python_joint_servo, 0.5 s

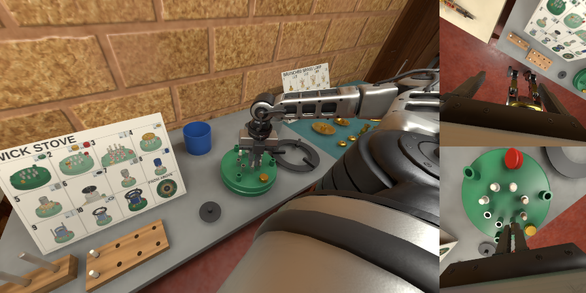R joints 96 97 -113 119 -99 75 72, 295 -429 118, 0 0 -100, -76 -65 0, 9. L joints 137 44 -105 95 125 -105 52, 393 209 456, 0 0 -100, 0 -100 0, 110. Torso joints 439. Base. Head -46 41. Camera 99 -60 540, 52 -54 -66, -72 -70 0
right.servo_j([1.679, 1.697, -1.979, 2.073, -1.729, 1.315, 1.258])
right.gripper.move(0.009)
left.servo_j([2.397, 0.760, -1.837, 1.657, 2.181, -1.838, 0.901])
left.gripper.move(0.110)
torso.move(0.439)
base.move(0.000, 0.000, 0.000)
head.move(-0.800, 0.719)

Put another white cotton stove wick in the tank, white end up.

right.servo_j([1.648, 1.682, -2.004, 2.064, -1.758, 1.260, 1.272])
right.gripper.move(0.024)
head.move(-0.799, 0.719)
